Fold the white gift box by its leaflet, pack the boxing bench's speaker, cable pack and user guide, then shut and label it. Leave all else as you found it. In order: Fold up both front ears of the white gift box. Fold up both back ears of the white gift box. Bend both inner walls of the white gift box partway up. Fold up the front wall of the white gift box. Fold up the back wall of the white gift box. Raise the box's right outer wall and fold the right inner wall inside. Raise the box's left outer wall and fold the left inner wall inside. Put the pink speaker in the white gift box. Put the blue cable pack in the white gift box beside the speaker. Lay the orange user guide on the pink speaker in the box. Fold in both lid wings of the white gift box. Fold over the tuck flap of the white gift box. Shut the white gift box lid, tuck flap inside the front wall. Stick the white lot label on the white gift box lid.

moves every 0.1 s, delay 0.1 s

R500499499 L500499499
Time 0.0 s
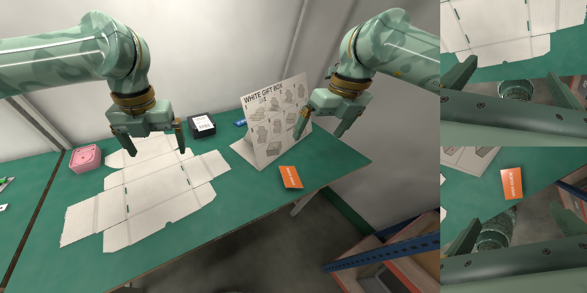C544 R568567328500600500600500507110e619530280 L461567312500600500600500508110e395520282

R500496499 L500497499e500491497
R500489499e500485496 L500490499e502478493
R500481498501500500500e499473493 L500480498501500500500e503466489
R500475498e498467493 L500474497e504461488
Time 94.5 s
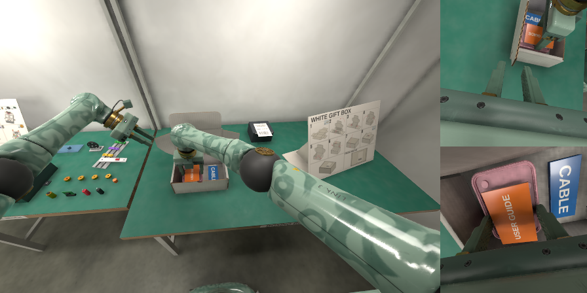C544 R470634344501600500600499509070e521563296 L431602360567574505509499400027e396558284

R500498499
R500483499
R501464500
R511458501502494503500
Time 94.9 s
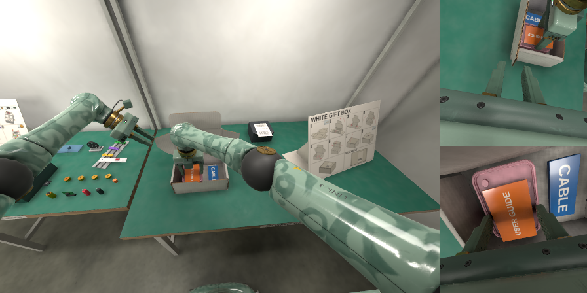C544 R470630344501600500600499509070e525561299 L431602360567574505509499400027e396558284

R523463502504487506500
R536472503506480509500
R545480505508474511460
R550485505510470512460
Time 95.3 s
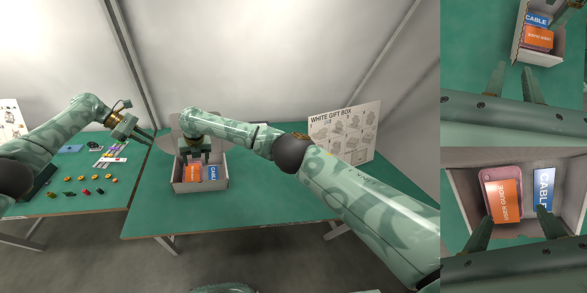C544 R481615346490599507595507531069e554562307 L431602360567574505509499400027e396558284

R551488507510469513471
R550489509510469513500
R550490512511469513500
R549490514511469513500
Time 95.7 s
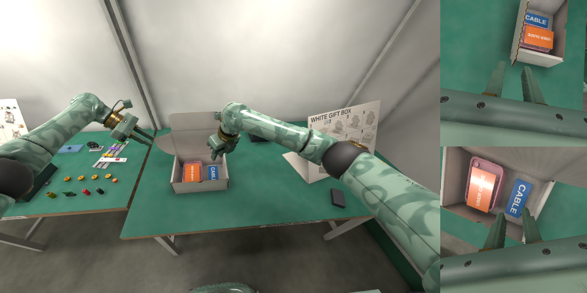C544 R505610350464593512565515574026e582568301 L431602360567574505509499400027e396558284

R549491516510470512500
R547490521510470512500
R544490525511470513500
R528489529511470512500
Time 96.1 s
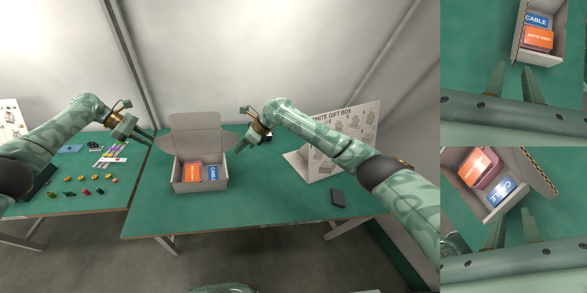C544 R522606357446584506530512595026e594570295 L431602360567574505509499400027e395558284

R503488533511471511500
R487489528509477509500
R489495513505488504500
hold
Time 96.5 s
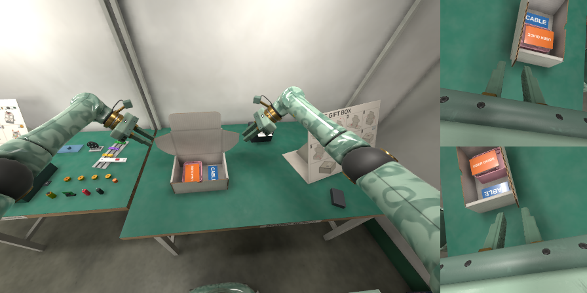C544 R525602368433574494492501600026e581566302 L431602360567574505509499400027e396558284

hold
R500499500500500500500
R499500500
hold
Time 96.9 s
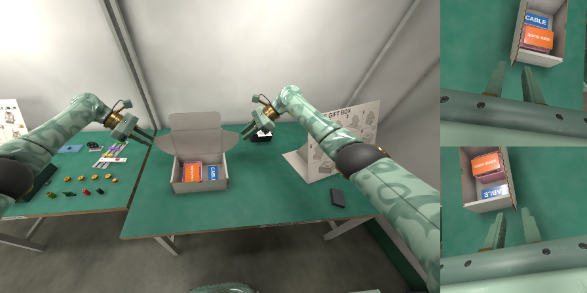C544 R524602369434574494491500600026e580565303 L431602360567574505509499400027e396558284

hold
hold
R500499499
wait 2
R494506498 L507505499
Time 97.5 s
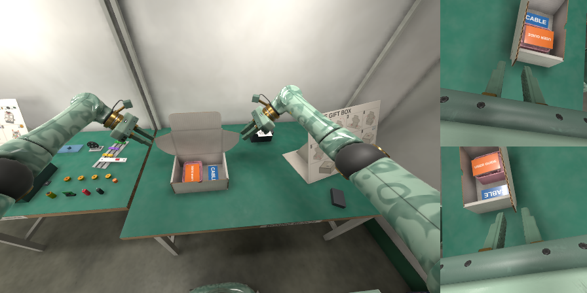C544 R524602369434575494491500600026e581566303 L431602360567574505509499400027e396558284

R488513498500500500496 L514511499501500500496
R485517498 L516515500
R486515498500500500496 L514514500
R491510498500500500496 L510510500500500500496
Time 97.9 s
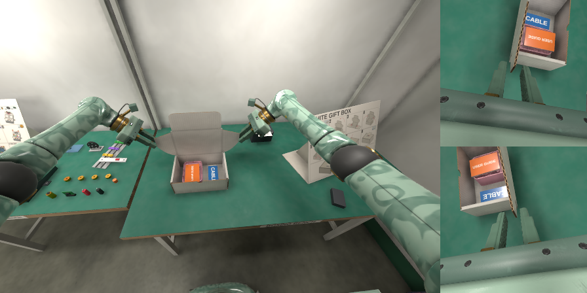C544 R520607368434575493491501600019e577568303 L436606360567574506509500400023e397561284

R495504499500501500496 L505505500
R499501500500501500496 L501501500500500501496
R500500499500500500496
R500500499500500500496 L500499499500500500496
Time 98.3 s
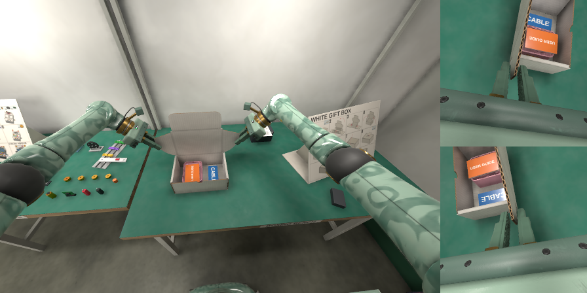C544 R517609368434574494491501600011e576569302 L438609360566575506509500400015e398562285

R500499499501500500497
L500499499500500500497
R500499500500500500497
L500499500500500500497
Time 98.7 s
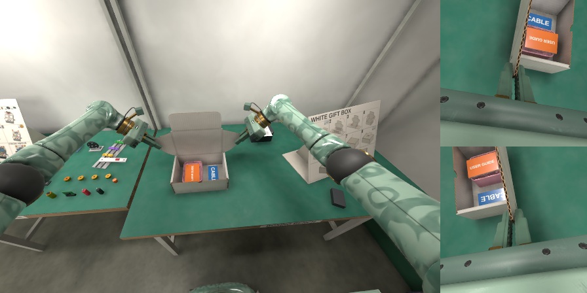C544 R517609368434575494491500600002e576569302 L438608360566575506509500400006e398562284

L500500500
hold
hold
R500500497501504500500 L501500497500496500500
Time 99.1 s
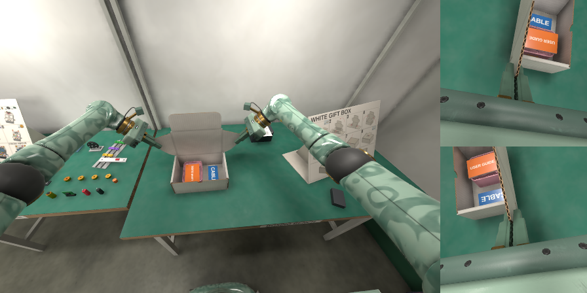C544 R517609368434575494492501600002e576569302 L438608360566575506509500400002e398562285

R501500494501510500500 L501500494500490500500
R500500489501519500500 L502501489501481500500
R499500485502526500500 L504501485502474500500
R497501481502532501500 L506502482502467500500
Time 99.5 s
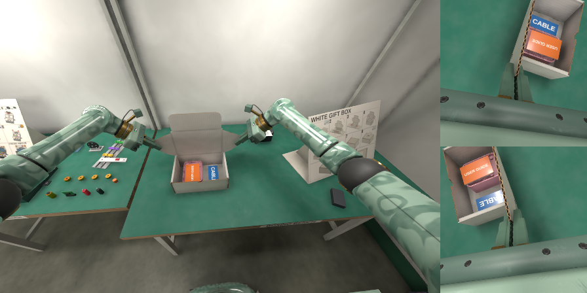C544 R517610363435575516522498597002e588575295 L439608356561574528539502408002e386565273

R494502479502536501500 L509503481502463500500
R491502480502536502500 L511503482502464500500
R490502483501534502500 L512504484501467499500
R487503485501533502500 L514504487501467499500e503516493
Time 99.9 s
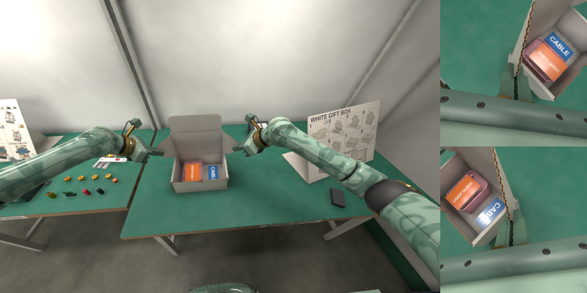C544 R515610357449572546564496577002e598581286 L443609350543572555576504435002e376564261

R485503486501536502500 L517505488501464499500e514529500
R483503489501537503500 L519505491502463498500
R481502491501537504500 L519505494502463498500
R481502494501535504500 L519504497502465497500
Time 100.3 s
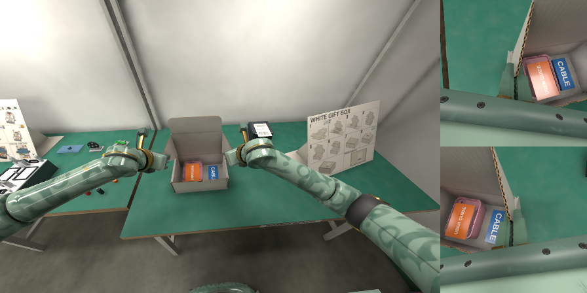C544 R508611352478568570595497532002e582594283 L450609346509568573599502485002e385578264

R483501497501532504500 L518504499502469497500
R489505496507523504500 L513507497508479498500
R496510493515509503500e500509489 L506512494516492501500e508517490
R500513490520501502500e520506490 L502516491520499502500e494511483
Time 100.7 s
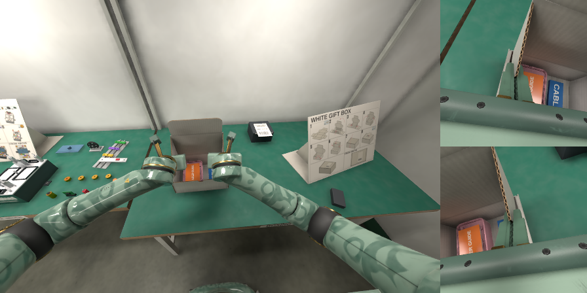C544 R504613349500557582600501499002e568602278 L455612345487557581598498518002e398589266

R501514491520499502500e520505490 L501516491521501502500
R500514493519499502500e514504491 L500516493519501503500
R500512494516499501500 L499514494517501503500
R501510495513497500500 L498513495514503504500
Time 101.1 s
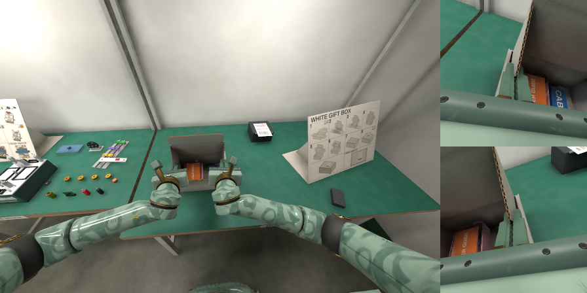C544 R504619347497530595600503502002e574603275 L455617342487531594599496515002e396593260

R503509496511495498500 L497511495511505505500
R502506498506495498500 L498508497506504504500
R501502499 L499504498502502502500
hold
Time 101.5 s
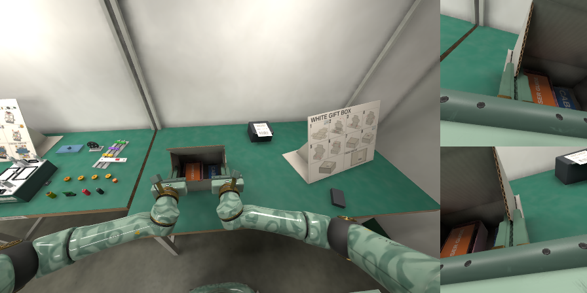C544 R505621346493519598600500507002e578603274 L454620341491519598600499510002e394593258

R499500499499500500500
hold
hold
L500500500500500500500
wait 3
R500500499
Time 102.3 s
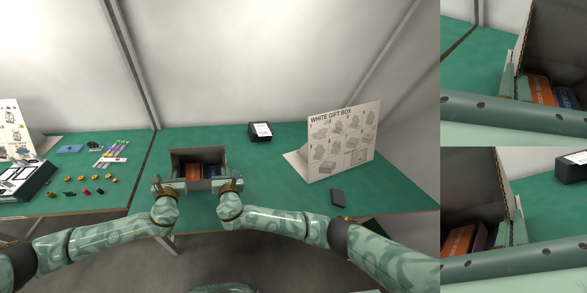C544 R505621346493519598600500507002e578603274 L454620341491520598600499509002e394593258

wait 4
L500500500500500500514
hold
hold
hold
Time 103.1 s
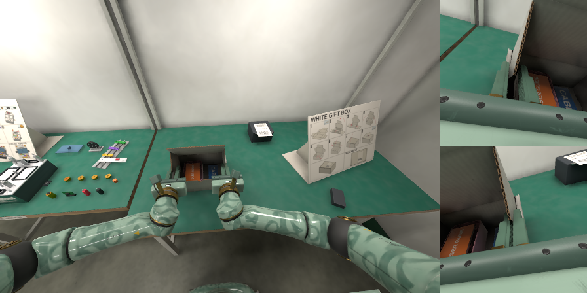C544 R505621346493519598600500507002e578603274 L454620341491520598600499509016e394593258

L501498491
L503495472
L495493462
L472493474e473487480
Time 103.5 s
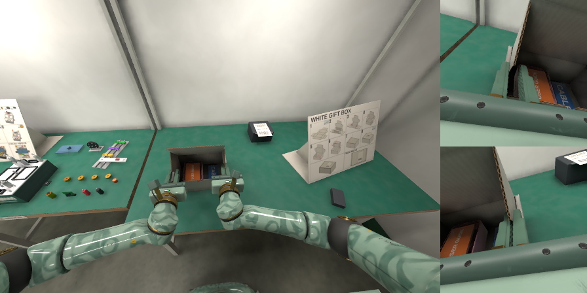C544 R505621346493519598600500507002e578603274 L454618332491520598600499509016e392594252

L455492496500499501500e466472487
L454486519e470468497
L464480534497504503540e475463507
L478475540488513510540e475452515
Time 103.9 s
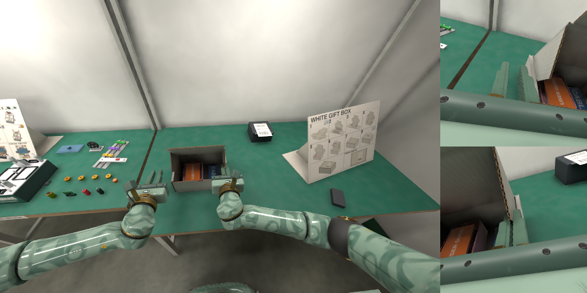C544 R505621346493519598600500507002e578603274 L437613337492521597600501508025e379581250

L490469536480521516540e477441518
L498461526477524518527e481436517
L502455517477525518500
L506455508478525516500
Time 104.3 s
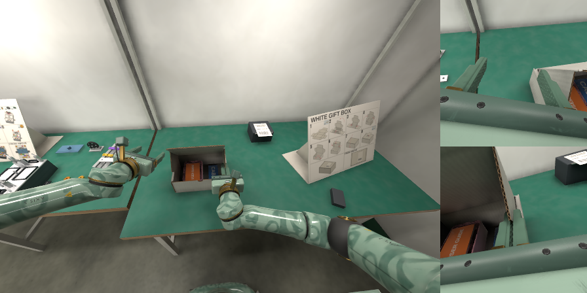C544 R505621346493519598600500507002e578603274 L435595350516554583591525467082e371556257

L510456503478524516500
L521459500478525517500
L533466499477526518500
L542477499476526519500
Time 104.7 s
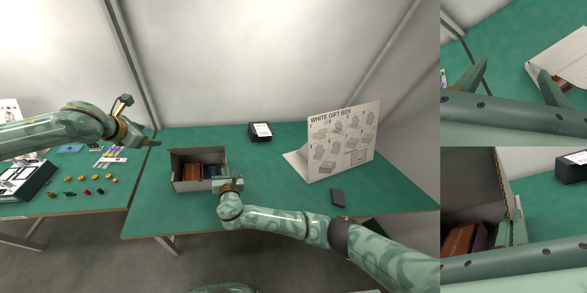C544 R505621346493519598600500507002e578603274 L445580350523581554565529429082e376536268

L548486499476526519500
L550494499477526519500
L550500498477526519500
L545510496477525518500
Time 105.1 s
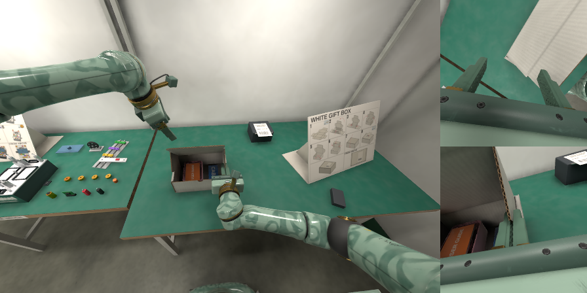C544 R505621346493519598600500507002e578603274 L463578350513597521531516406082e401525289

L538515495480523516500
L523511496488514510500
hold
hold
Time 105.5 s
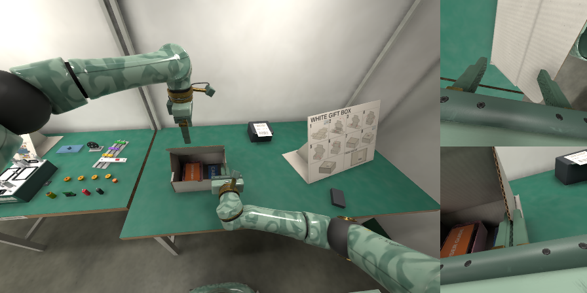C544 R505621346493519598600500507002e578603274 L473582349500600500508500400082e421525297

L498500500500500500500
hold
hold
L501504492
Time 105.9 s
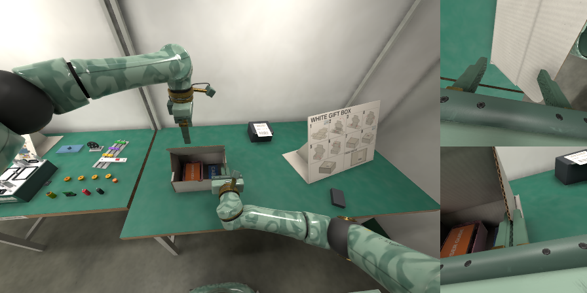C544 R505621346493519598600500507002e578603274 L473582349500600500508500400082e421525297

L501508484
L501512482
L501515483
L501518486
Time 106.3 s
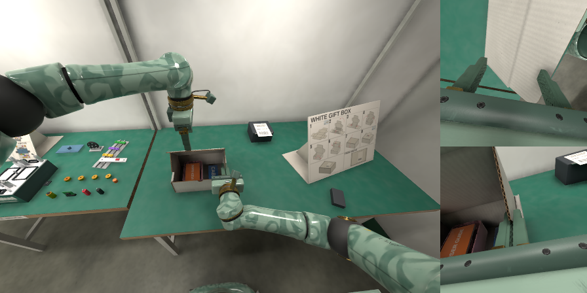C544 R505621346493519598600500507002e578603274 L474588342500600500508500400082e417527296

L501521489
L501523493499500500500
L500525497498500500497
L500523502498500500500e505511503
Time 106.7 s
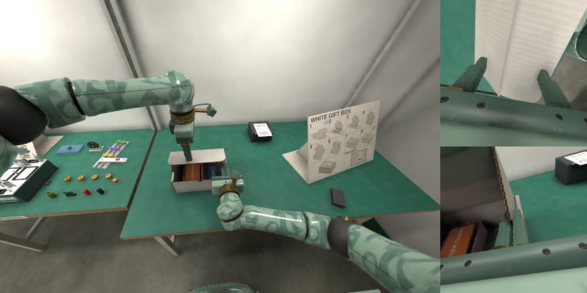C544 R505621346493519598600500507002e578603274 L474596339500600498508498400080e416532297

L499522505498500500496
L499520508
L498518509502499500483
L498513509506499501500
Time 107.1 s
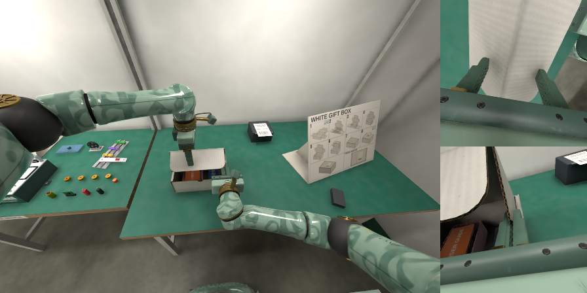C544 R505621346493519598600500507002e578603274 L474604342500600498509498400059e418536298

L499512507510500501490
L499510507514500502488
L499510507518500502490
L499508508520500502486
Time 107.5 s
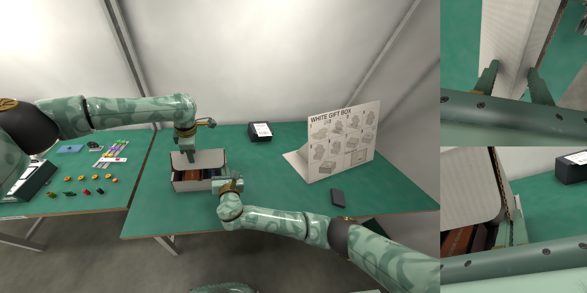C544 R505621346493519598600500507002e578603274 L473606345498598521508521403034e414536297

R500499500499500501514 L499506508518500501500
L499505505511500501500
hold
hold
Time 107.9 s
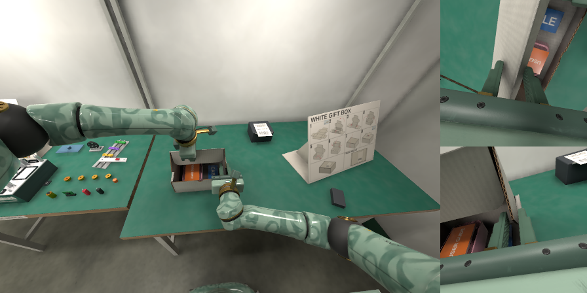C544 R505621346493519598600501507016e578603274 L473607346497594534508534406033e412537296

R500499497
R502496480
R507492464
R525492473e528499485 L499502500502500500500
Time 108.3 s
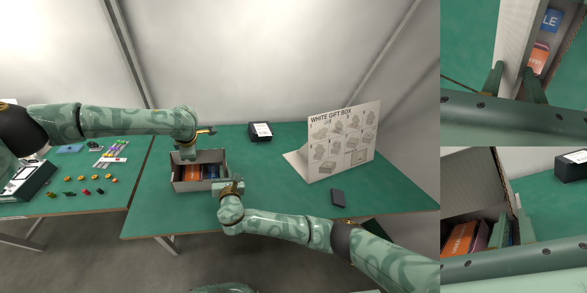C544 R506619338492520598600501507016e580605269 L473607346497594533508533406033e412537296

R543493494e542486494 L499504499505500501500
R545493510e542480499 L499509496511500502500
R537492514e533481501 L499513493516500502500
R521494510 L499515492518500502500
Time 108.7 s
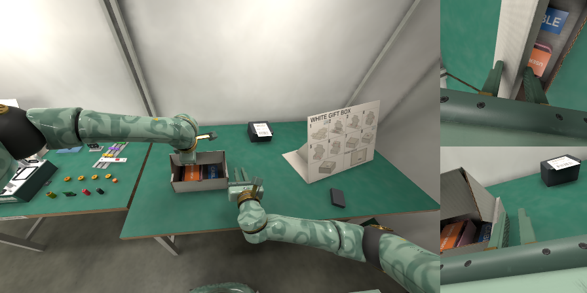C544 R522617339492520598600501508016e596598268 L473610345496588547507547412033e410539295

L499516492519500502500
L499515494517500502500
L499513495513500502508
L499510496504500501500
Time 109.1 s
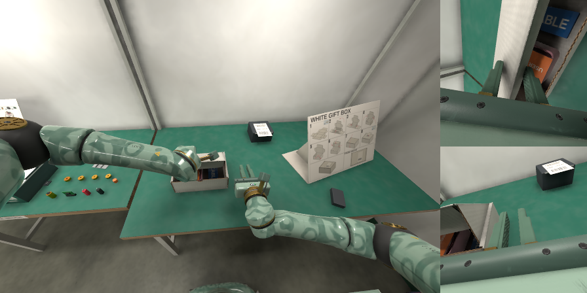C544 R524616340493519598600501507016e598597268 L474615342494574567506567426041e410545295

L500507496496500500508
R500500500 L500505495491499499500
L500504495489500499504
L500503494489500500500
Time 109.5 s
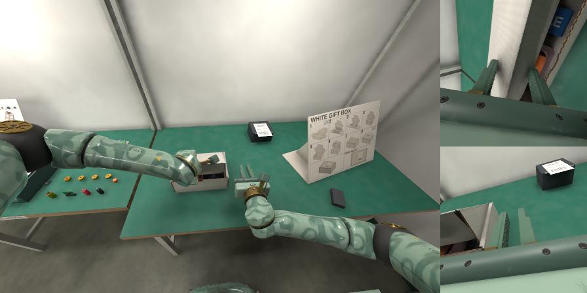C544 R524616340493519598600501507016e598597268 L474617339495581559507559419054e410545295

L500502494489500500506
L500502493490500499500
L501501494492500499500
L501501496
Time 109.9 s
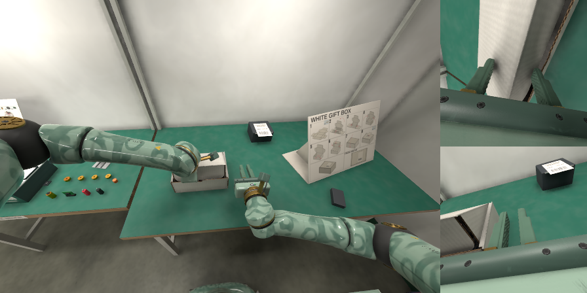C544 R524616340493519598600501507016e598597268 L474618337496587549507549413061e410543295

hold
L500501498499500500500
hold
hold
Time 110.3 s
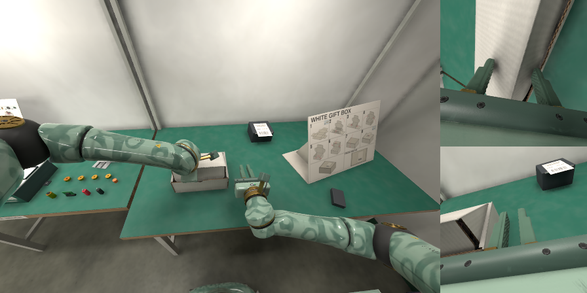C544 R524616340493519598600501507016e598597268 L474618337496588548507548413061e410543295

R511503517501498485514 L500504495496500500509e502498501
R522507535501497471500 L500509490492500499519e502498501
R528508543502497465500 L500511489488500499500e501501500
R528508542502497465500 L500512489485500499500
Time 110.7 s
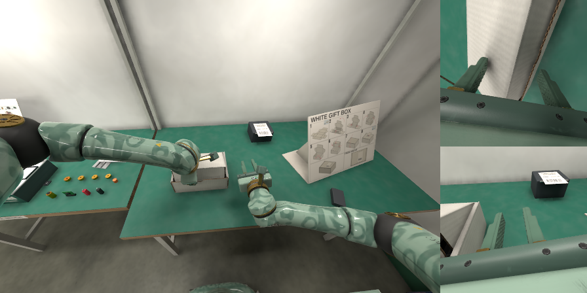C544 R533619354497519598592462510030e600591275 L474621333497593537508537407080e410543295

R528508541502497465500 L500511491485500499500
R527508541501497465500 L500510493487500499500
R528508542501496464500e498480521 L500508496489500499500
R527508541501496465500e495481521 L500507497492500499500
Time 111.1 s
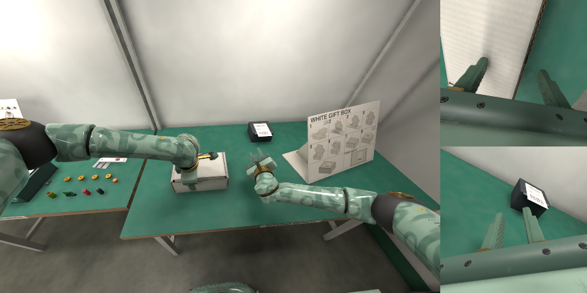C544 R544622369501518598565425513030e600582283 L474625331498598522508522403080e411545295

R528508541502497465500e491483520 L500505499
R526508540502497466500e486487518 L499504499498499500500
R527508541502497465500e483489518 L499503499
R525507538501497467500e481492516
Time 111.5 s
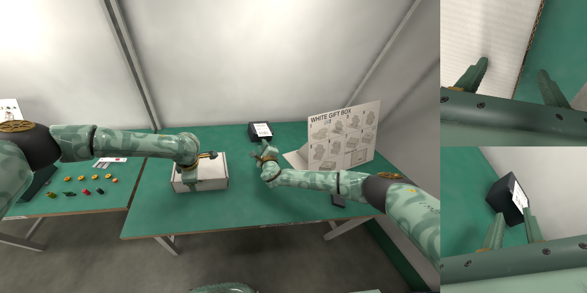C544 R557625390506512599512401512030e594576292 L474626331499598518509518402080e412546295

R515504524500498480500
R504501507500499493500
hold
R499500499
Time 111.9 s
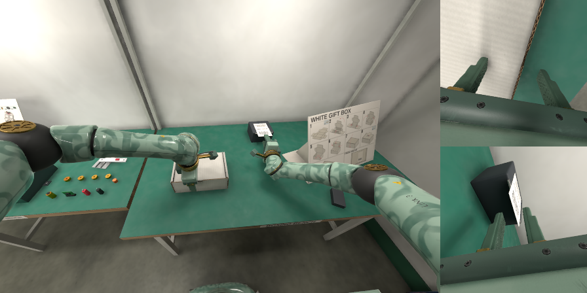C544 R560626394506512599500401512030e591575294 L474626331499598518509518402080e412546295

R500500501500501501497
R500499510
R500499519500500500497
R500500521
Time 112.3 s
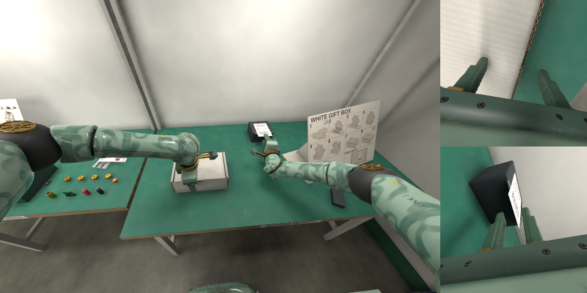C544 R560626398506512599500401512024e588576295 L474627331499598518509518402080e412546295

R501501517500500500497
R501500509
R500499502500500500497
hold
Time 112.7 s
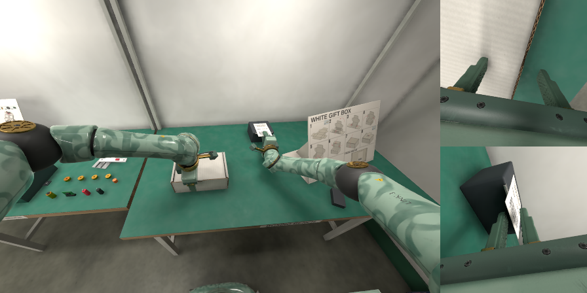C544 R560626402506511599500401511018e583576297 L474627331499598518509518402080e412546295

R500500499500500500497
R500500500
R500500500500500500497
hold
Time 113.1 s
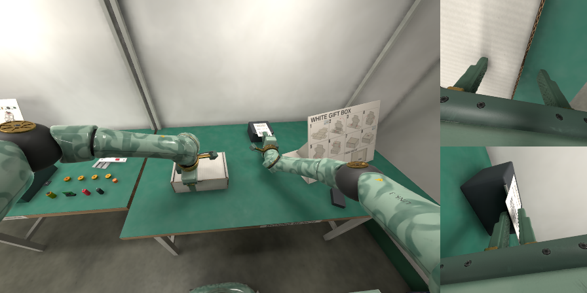C544 R560627403506512599500401512012e583576297 L474627331499598518509518402080e412546295

R500499499500500500497
hold
R500499500500500500497
hold
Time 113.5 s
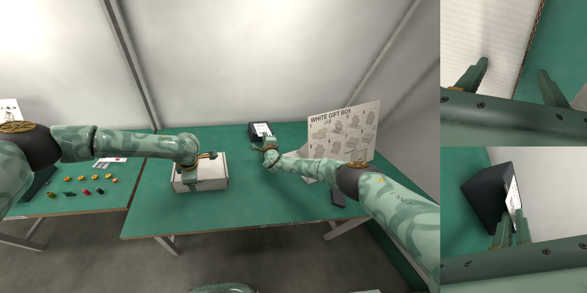C544 R560626403506511599500401511001e583576297 L474627331498598518509518402080e412546295

R499500500500500500497
hold
R499502500499500501500
hold
hold
